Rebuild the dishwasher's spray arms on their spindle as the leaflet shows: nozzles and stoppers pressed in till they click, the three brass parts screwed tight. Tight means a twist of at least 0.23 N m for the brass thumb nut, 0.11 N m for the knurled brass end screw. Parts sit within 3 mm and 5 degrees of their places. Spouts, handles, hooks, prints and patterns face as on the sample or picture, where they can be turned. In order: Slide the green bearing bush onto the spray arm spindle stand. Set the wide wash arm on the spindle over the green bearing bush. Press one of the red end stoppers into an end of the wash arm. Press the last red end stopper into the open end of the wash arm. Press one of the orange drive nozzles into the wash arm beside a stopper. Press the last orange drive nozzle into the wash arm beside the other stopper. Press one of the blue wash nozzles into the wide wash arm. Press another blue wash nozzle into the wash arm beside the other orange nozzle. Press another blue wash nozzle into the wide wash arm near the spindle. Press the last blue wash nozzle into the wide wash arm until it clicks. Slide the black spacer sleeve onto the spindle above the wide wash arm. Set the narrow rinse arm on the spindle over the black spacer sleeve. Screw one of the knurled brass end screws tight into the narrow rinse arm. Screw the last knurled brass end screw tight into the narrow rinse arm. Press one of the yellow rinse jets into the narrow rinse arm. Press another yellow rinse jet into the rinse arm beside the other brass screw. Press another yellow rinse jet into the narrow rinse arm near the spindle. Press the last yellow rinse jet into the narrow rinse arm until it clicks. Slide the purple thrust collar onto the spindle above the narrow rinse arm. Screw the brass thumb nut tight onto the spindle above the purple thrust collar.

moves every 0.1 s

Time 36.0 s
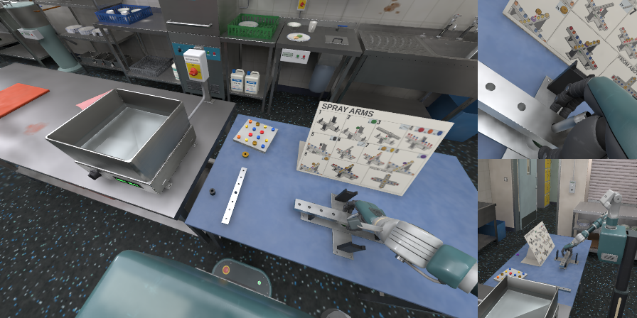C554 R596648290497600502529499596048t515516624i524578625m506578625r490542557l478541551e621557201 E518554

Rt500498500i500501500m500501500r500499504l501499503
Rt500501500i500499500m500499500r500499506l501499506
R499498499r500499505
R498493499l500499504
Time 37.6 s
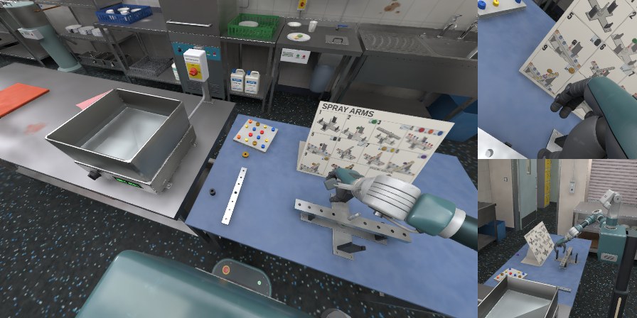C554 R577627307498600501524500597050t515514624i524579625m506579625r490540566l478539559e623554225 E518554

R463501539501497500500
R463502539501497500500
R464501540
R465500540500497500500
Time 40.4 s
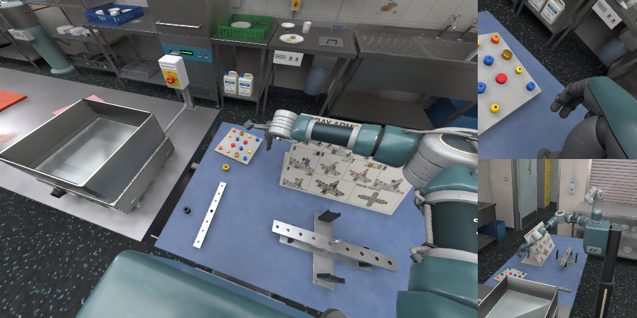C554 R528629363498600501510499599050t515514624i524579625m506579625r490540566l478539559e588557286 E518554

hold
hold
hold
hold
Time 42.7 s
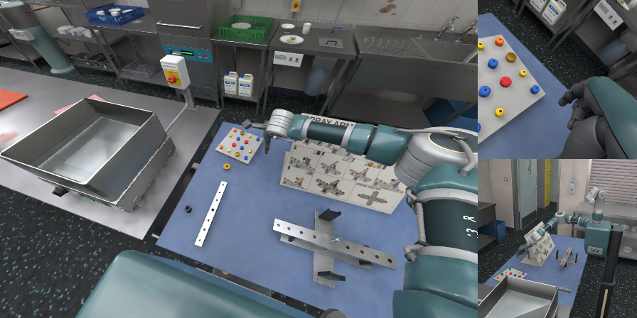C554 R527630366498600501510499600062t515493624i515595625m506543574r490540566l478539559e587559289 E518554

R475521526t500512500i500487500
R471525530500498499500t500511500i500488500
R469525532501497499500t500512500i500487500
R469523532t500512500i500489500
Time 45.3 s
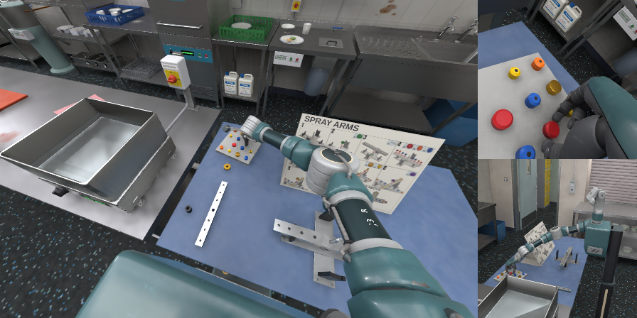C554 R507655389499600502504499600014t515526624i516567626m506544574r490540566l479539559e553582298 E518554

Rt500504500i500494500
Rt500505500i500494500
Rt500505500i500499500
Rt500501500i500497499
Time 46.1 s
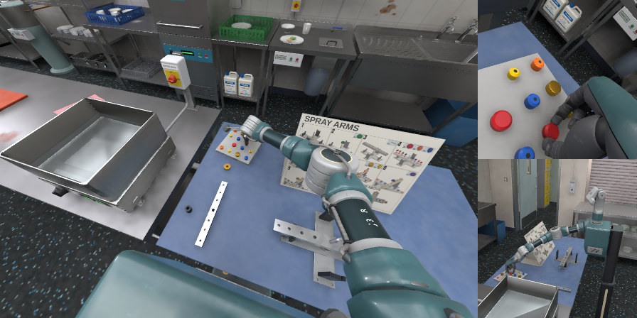C554 R507655389498600502504498600009t515529624i516561626m506544572r490540563l479539557e553582298 E518554

R499498498t501512497m500500497r500500497l501501498
R499494498m500500497r500500497l500500498
R499487498m500500497r500500497l500500498
R500482497
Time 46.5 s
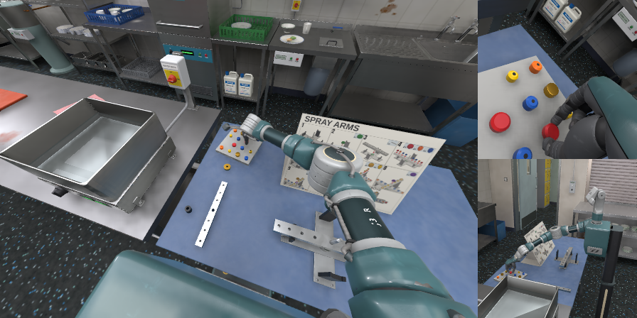C554 R507652388499600502504498600009t515529624i515561626m506544568r490540560l479540554e554581298 E518554

R504481488500503500500i502488496m500500497r500501497l500501498
R508482476499508500500
R513480464500512500500m500500497l500501498
R517478455500514500500m500500497r499501498l500501498
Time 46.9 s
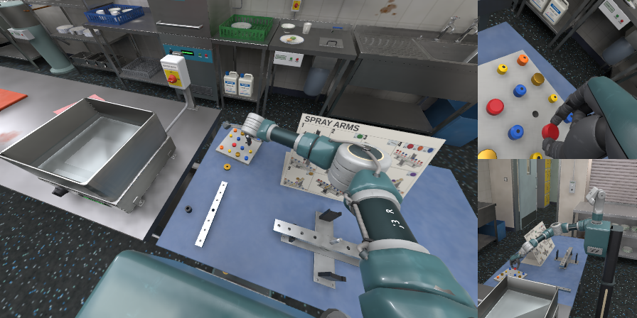C554 R510645380499600502514498599009t515529624i516561626m506544566r490541558l479541553e565577296 E518554

R520478451500515500500
R521479450499516500500
R523481450499516500500m500501499r500502499e531496485
R525481452499516499500e530497483
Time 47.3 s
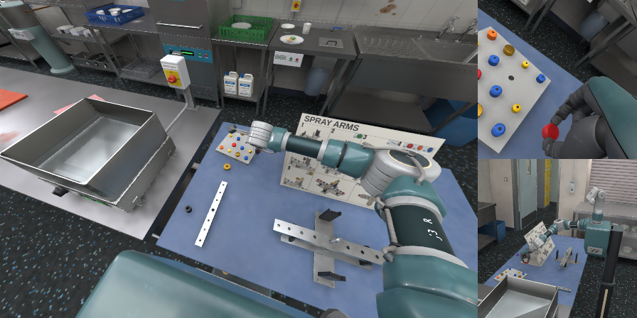C554 R521635358499600503538498592009t515529624i516561626m506545563r490542556l478541551e581574290 E518554

R528483453499516499500
R529484453499516500500
R532486454499516500500
R534487456499516499500
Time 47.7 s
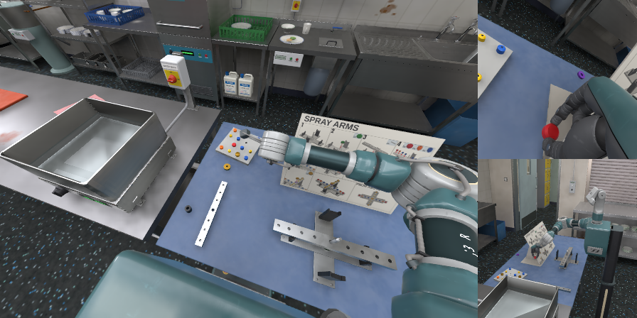C554 R532629341499600503556498583009t515529624i516561626m506545563r490543556l478541551e593572282 E518554

R536489457499516499500
R537491458499516500500e528486474
R539493459499517500500e529485471
R541494460499517500500e527482469
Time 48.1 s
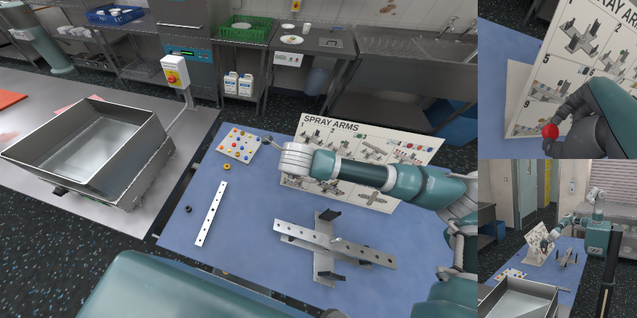C554 R550624323500600503575498566009t515529624i516561626m506545563r490543556l478541551e605568271 E518554

R542496460498516499500e526483466
R542497461499516499500e526487461
R542499462499516500500
R542500462499516500500
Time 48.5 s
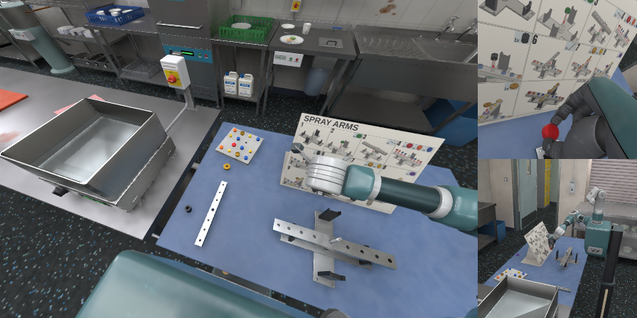C554 R568624307500600502588499547009t515529624i516561626m506545563r490543556l478541551e615563255 E518554

R542502462499516499500
R542504462500516499500
R541505463500516500500
R540506462499516500500
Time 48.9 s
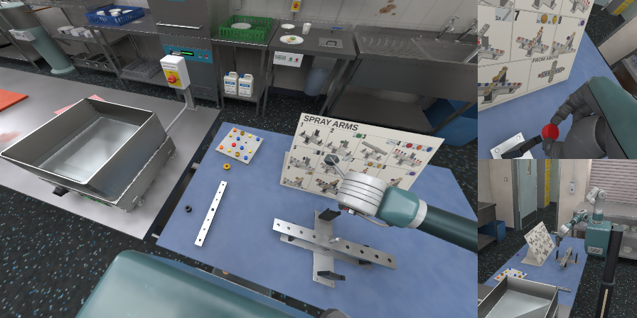C554 R584625294501600502596499528009t515529624i516561626m506545563r490543556l478541551e622562234 E518554

R539507460499515500500
R538509459500515499500
R536510458500516499500
R534510457500516499500
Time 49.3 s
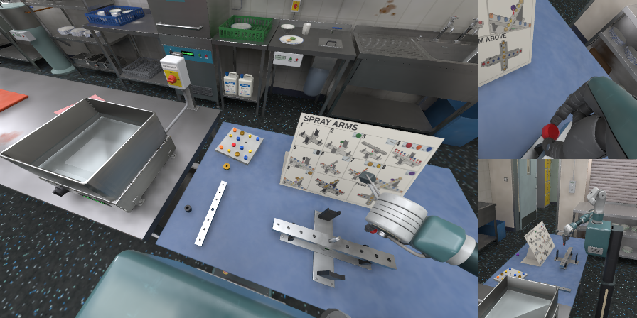C554 R602629275501600501600499503009t515529624i516561626m506545563r490543556l478541551e623559212 E518554

R532510457500515500500
R528510459500514500500
R521509467500511500500
R513506477499507500500
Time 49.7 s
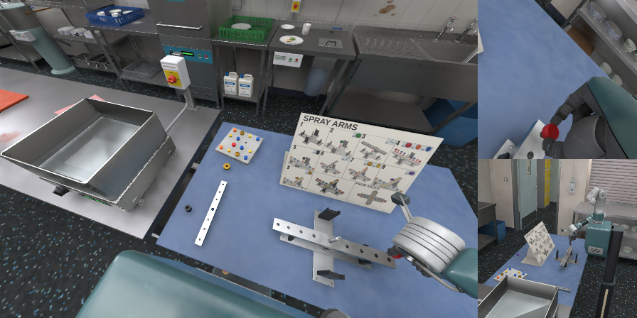C554 R614634260501600501599499486009t515529624i516561626m506545563r490543556l478541551e619556195 E518554

R505503488499504499500
hold
hold
R499499501
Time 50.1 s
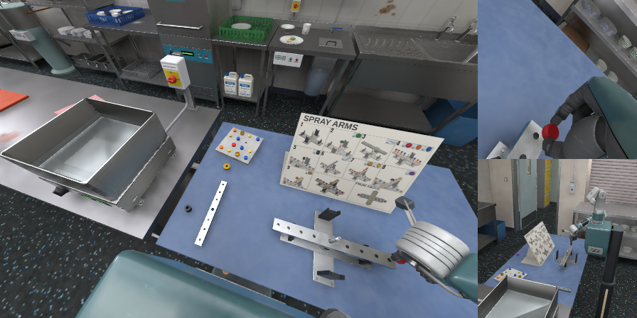C554 R614634258502600500599498483009t515529624i516561626m506545563r490543556l478541551e619555192 E518554

R499500500
R500505500501500501500
R501511501501500502500
R501513501501500502500
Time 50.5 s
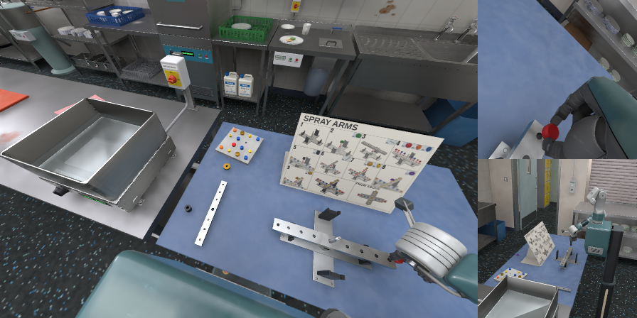C554 R615637259500600501599500483009t515529624i516561626m506545563r490543556l478541551e619555193 E518554

R499513500
R499511500t502513497i501489497
R499509500
R499507500
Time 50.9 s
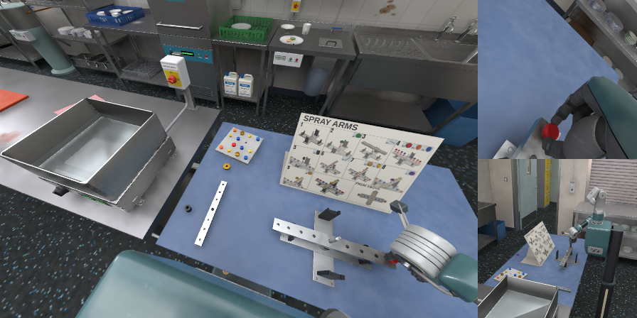C554 R615641259499600502599501483009t515529624i515561626m506545563r490543556l478541551e619556195 E518554

R498506499
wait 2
R499500500
hold
Rt501509498i502490497
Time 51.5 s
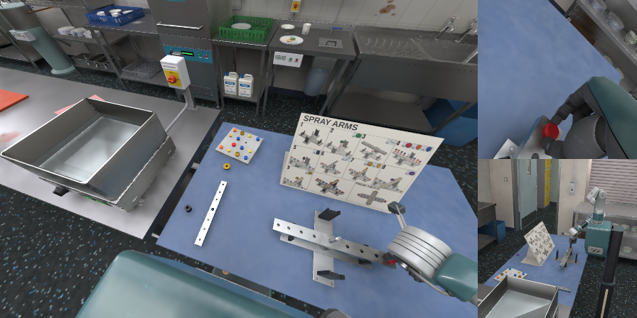C554 R615643259499600502599501483009t515529624i515562626m506545563r490543556l478541551e620556196 E518554

Rt500503499i500497499
Rt500499500i500501500
Rt500499500
Rt500498500i500502500
Rt500498500i499502500
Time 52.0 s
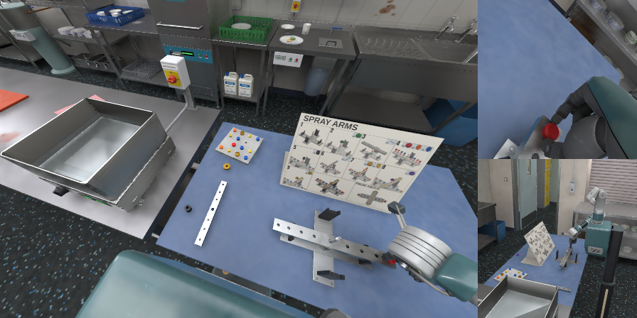C554 R615643259499600502599501483013t515527625i515564626m506545563r490543556l478541551e620556196 E518554

Rt500495500i499507500m500500502r500499501l500499501
Rt500496500r500499502l501498503
Rt500499500i500503499m500499507r500498506l501498505
Rm500497506r500499504
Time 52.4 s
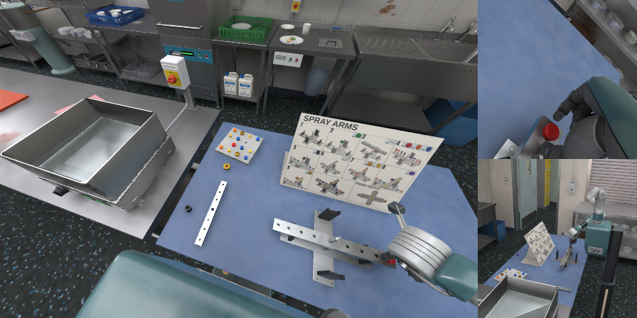C554 R615643259499600502599501483018t515524625i515569626m506544567r490541560l479539555e620556196 E518554

R498498500m500499507r500499506
R498495500m500500505r500499505l500500502
R498493500500500499500
R498493499499500498500l500500502
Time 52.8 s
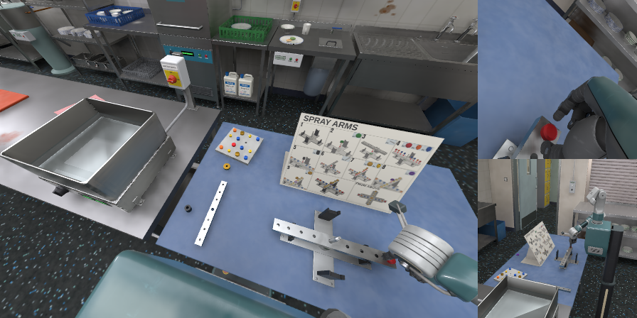C554 R615641259500600502599500483017t515524625i515569625m507543573r490540565l478539557e620556195 E518554

R498494499t500504500i500497500m500500501r500500501l500500502
R498496500t500506500i500495500
R498497500
Rt500505500i501495500
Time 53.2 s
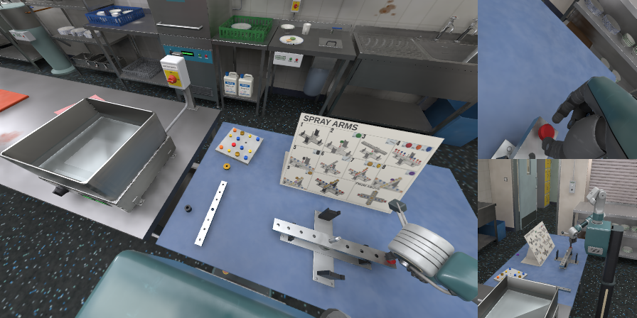C554 R615640259501600501599499483010t515530625i515565625m507543574r490540566l478539559e620556195 E518554

Rt500505500i501495500
Rt500505500i501495500
Rt500505500i500495500
Rt500505500i500495500
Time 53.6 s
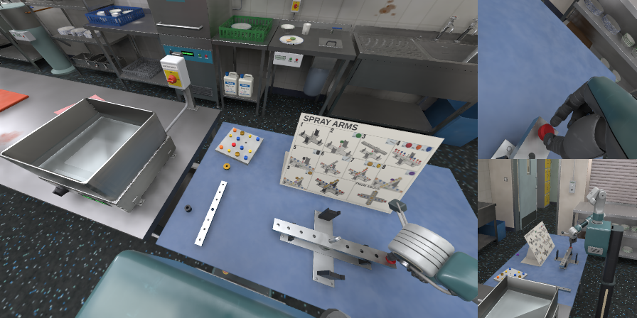C554 R615640259501600501599499483000t515536625i516559626m507543574r490540566l478539559e620556195 E518554

Rt500505500i500495500
Rt500505500i501495500
R499500499t500505500i501495500
R499504499t500503499i501497499
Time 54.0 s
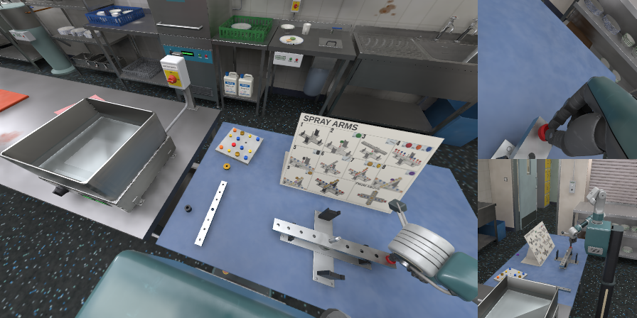C554 R615640259501600501599499483000t515541625i517554626m507543574r490540566l478539559e620556195 E518554

R499508499t500507498i501493498m500500499r500500499l501500499
R499511499t500510497i501491497m500500497r500500497l501500497
R498514498t501509497i501491497
R499515498m500500497r500500497
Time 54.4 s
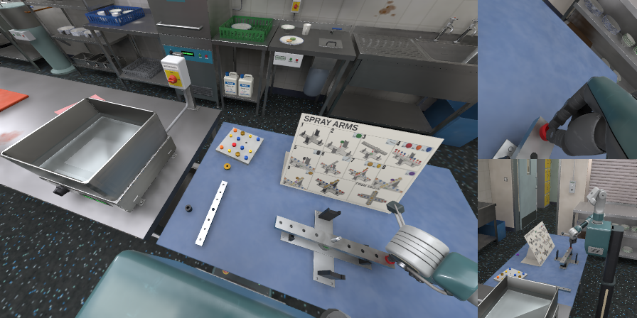C554 R616642259502600502599498483000t514542624i516555626m507543571r490540563l479539556e621557197 E518554

R499518498m500500497r500500497l500501498
Rm500500497
hold
Rm500501498r500501499
hold
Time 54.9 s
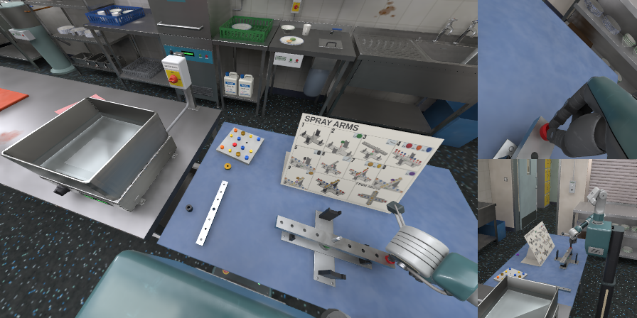C554 R616642260502600502599498483000t514542624i516555626m507544567r490541560l479540555e622557197 E518554

hold
R499511499
R499504499
R499500500
R498496500
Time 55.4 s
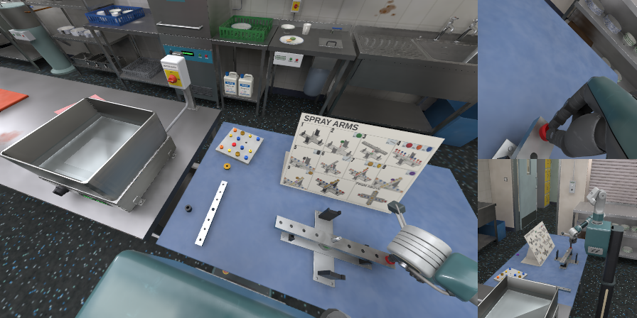C554 R615642259501600501599499483000t515541624i516554626m507544567r490541560l479540555e620556196 E518554

R497494500
R497493500
R498493500t501509497r499501499l500500499
R498491501
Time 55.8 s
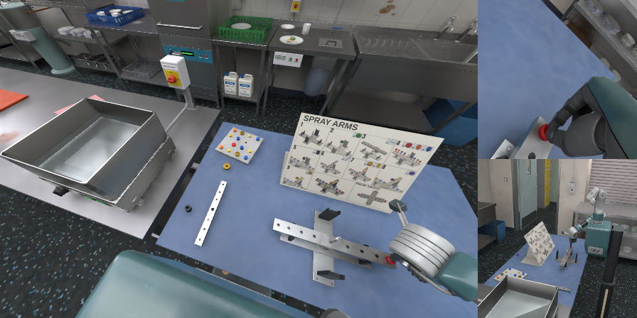C554 R615639259501600501599499483000t515542624i517552625m507544567r490541560l479540554e620556195 E518554

R493490505500497499500t501502499i501499499m500499502r500500501l500500501
R485490512500494499500t500490500i499510500m500499505r500498503l501499503
R474489522500491500500t500481500i498517500m500500506r500498504l501498503
R466488530500488500500t500482500i498517500m500500502r500498503l501498503
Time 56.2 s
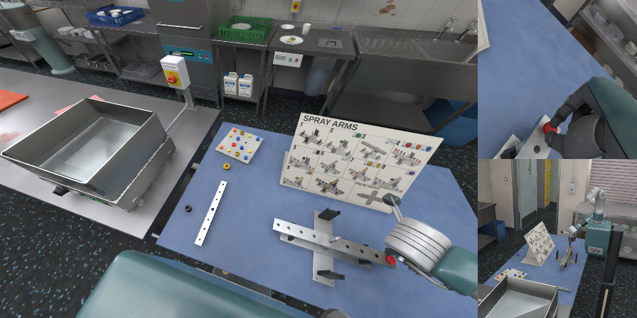C554 R609635264502600501600498491003t515534624i516561625m507543571r490540563l479539557e621557199 E518554

R461489535500486500500m500500502r500500502l500500502
R459491536500485500500i500504500m500500502r500500502e506510546
R458493536500485500500l500501501e504508550
R459493537500485500500r500501501l500500501
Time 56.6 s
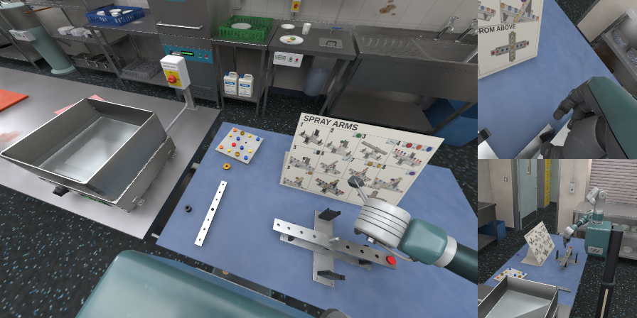C554 R593631278502600501599498512020t515523624i515571625m507544574r490539565l479539559e623562219 E518554

R458495537500485500500r500501501
R459497536500485500500
R459499537501485501500
R459499537501485501500
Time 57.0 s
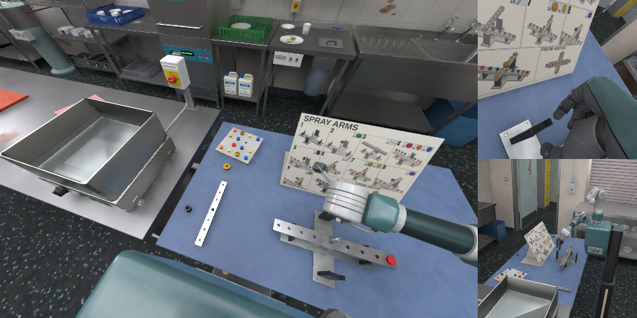C554 R578630291501600501595498530020t515522624i515571625m507544574r490540566l478539559e620566241 E518554

R459500537500485500500
R459501538500485500500e481501546
R460502539501485500500e478492546
R460503538501485500500e477489543
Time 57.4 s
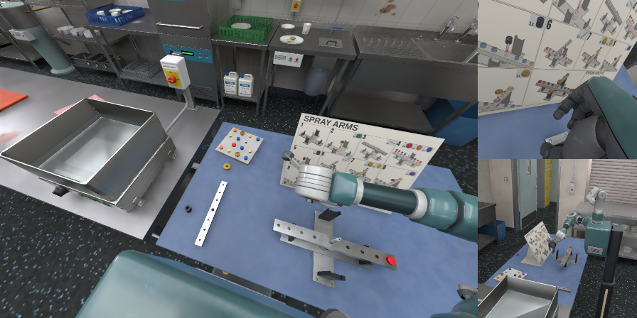C554 R562630307500600502587499550020t515522624i515571625m507544574r490540566l478539559e611567261 E518554

R461504537500485500500e476497537
R461505538500485500500e475501533
R461506538501485501500
R461506539501485501500
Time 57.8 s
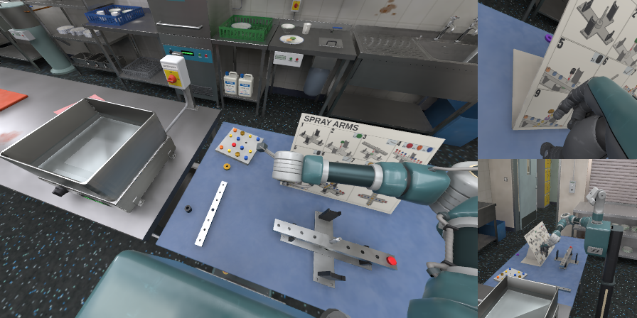C554 R544633325500600502572499570020t515522624i515571625m507544574r490540566l478539559e600566276 E518554

R462507539500485500500
R462507539500485500500
R462508539501485500500
R463508539501485501500
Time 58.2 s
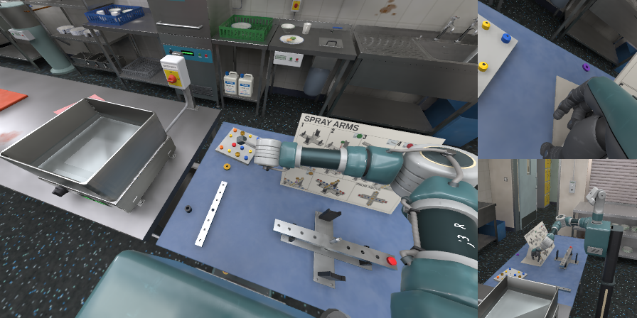C554 R528636342500600501555499583020t515522624i515571625m507544574r490540566l478539559e588567287 E518554

R464509540501485501500
R464509540501485500500
R464510540501485500500
R464511540501485500500
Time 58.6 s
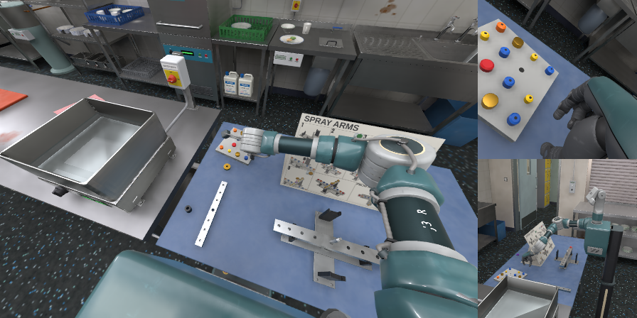C554 R515639356499600501538499592020t515522624i515571625m507544574r490540566l478539559e575569295 E518554

R464511540501485501500
R465511540501485501500
R467510539501486500500e459518508
R469510536501487500500e459526503
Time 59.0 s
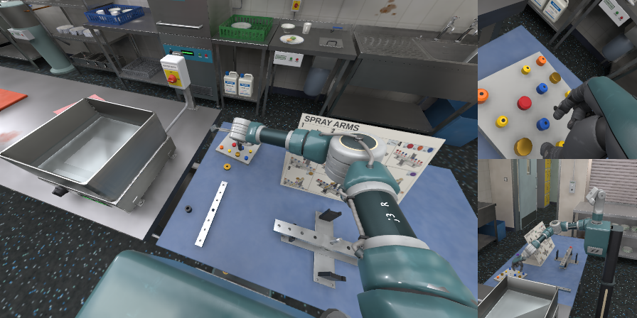C554 R498645375499600501515499599020t515522624i515571625m507544574r490540566l478539559e559573299 E518554

R476508528500490500500e465525499
R485506519501493500500
R494503509501496500500
R499501502
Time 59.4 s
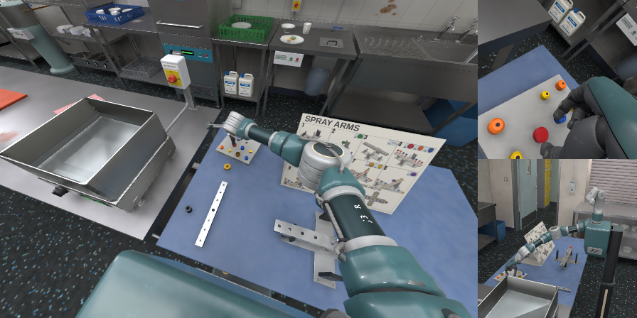C554 R491647384499600501503499600020t515522624i515571625m507544574r490540566l478539559e548579299 E518554

hold
hold
hold
R500507499
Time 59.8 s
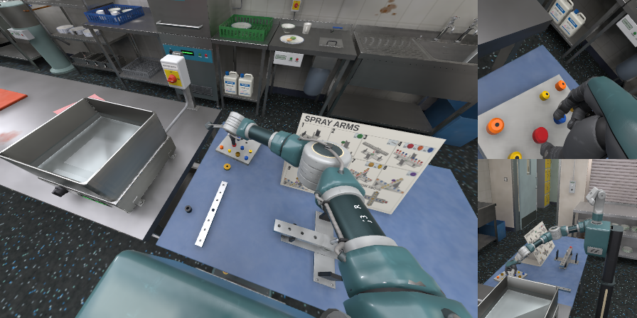C554 R491647384499600501503499600020t515522624i515571625m507544574r490540566l478539559e548579300 E518554

R500514499
R500517499
R500515499t500502500i500498500
R499510498t500504500i500495500
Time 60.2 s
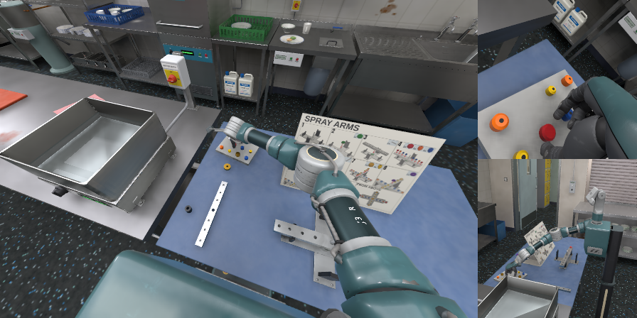C554 R491653384498600501503499600020t515523624i515571625m507544574r490540566l478539559e545582299 E518554

R499505498
Rt500503500i500495500
Rt500503500i500495500
Rt500503500i500495500
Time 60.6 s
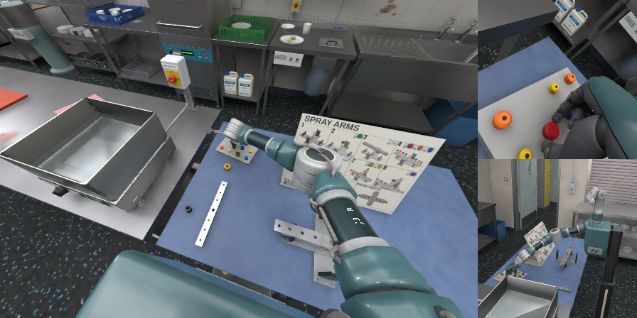C554 R491655384499600501503499600013t515526624i515565625m507544574r490540566l478539559e545583299 E518554

Rt500504500i500495500
Rt500504500i500495500
Rt500501500i500497499
Rt501505499i501494498m500500499r500500499l501501499
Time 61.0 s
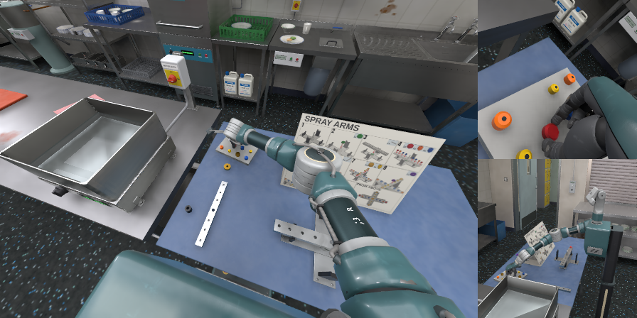C554 R491655384498600501503499600011t515527625i515562626m507544574r490540566l478539559e545583299 E518554

Rt501510497i502490496m500500497r500500497l501500497
R500500499t501511497i502489497l501500497
R500497499t501512497i502489497m500500497r500500497l501500497
R499493499m500500497r500500497l501500497
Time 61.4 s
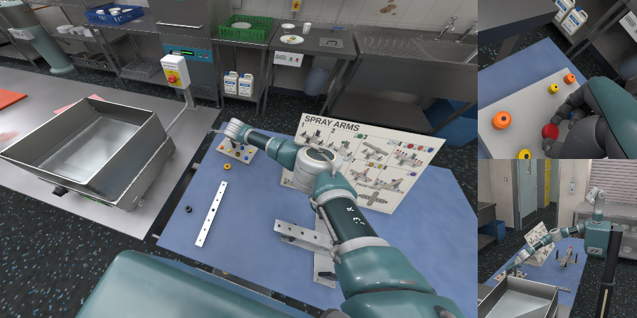C554 R491654384499600501504499600009t515528624i516561625m507544571r490540563l479539556e545583299 E518554

R499487499m500500497r500500497
R500483497500501500500m500500497r500500497l500500498
R504482490500504500500
R508484480500509500500m500500497r500501497l500501498
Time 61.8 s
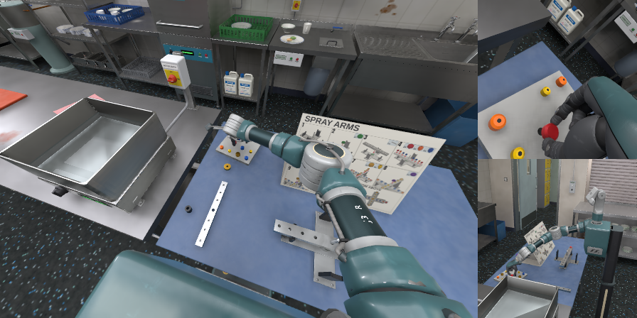C554 R492648382498600501507499600009t515528624i516561625m507544567r490540559l479539553e549580299 E518554

R513485469500513500500
R516485460500516500500m500500497
R517486455500518500500m500500497r499501499l500501499e529500493
R517488454500519500500e525503492
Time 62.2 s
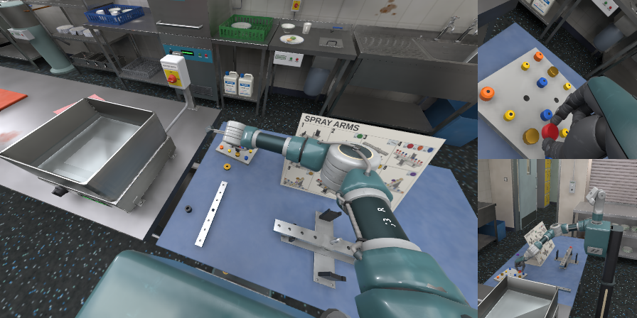C554 R499641366498600503530498595009t515528624i516561625m507544564r490541557l479541552e561578298 E518554

R518490454499519500500e522503492
R518491454499519499500m500501499r500501499l500501499e519503492
R518492453499518499500
R517492453499518500500e515499494
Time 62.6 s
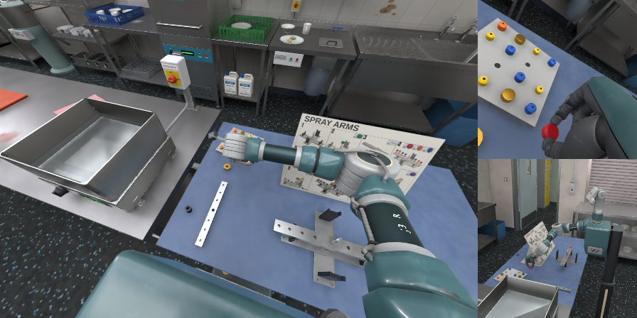C554 R506638350499600503552498586010t515528624i516561625m507545562r490542556l478542551e570579294 E518554

R517493454499519500500e513486499
R517493454499519499500e510475503
R518495454499519499500e508470504
R518495453499519500500e506471503
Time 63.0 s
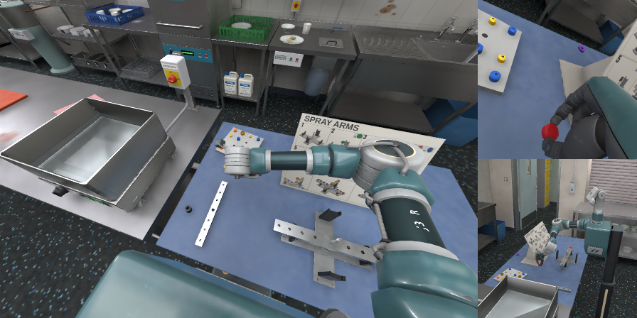C554 R515635328499600503574498567010t515528624i516561625m507545562r490542556l478542551e575571294 E518554

R518496453499519500500e503471503
R518497453499519499500e502472503
R517497454499519499500t502512497r500501499e500473503
R517498454499519500500e501478501
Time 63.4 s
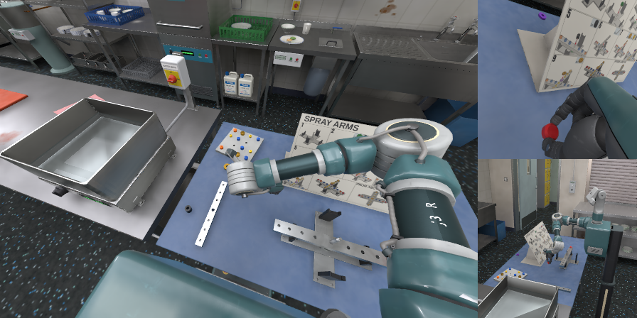C554 R523634309500600503589499545010t515528624i516561625m507545562r490543556l478542551e576560295 E518554

R518498453499520500500e502482500
R518499453499519500500e503486500
R517500455499518499500
R515500459499517500500
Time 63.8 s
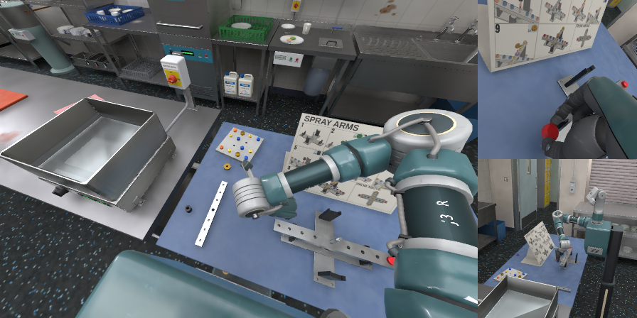C554 R530633293500600503597499523010t515528624i516561625m507545562r490543556l478542551e578555295 E518554

R511502467499514500500
R508501477499509500500
R503500488499505499500
hold
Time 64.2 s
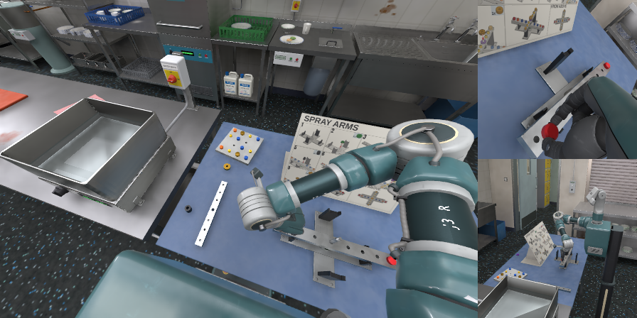C554 R534634283501600502600499508010t515528624i516561625m507545562r490543556l478542551e581558293 E518554

hold
hold
R499500499
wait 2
R498501499
Re488472507
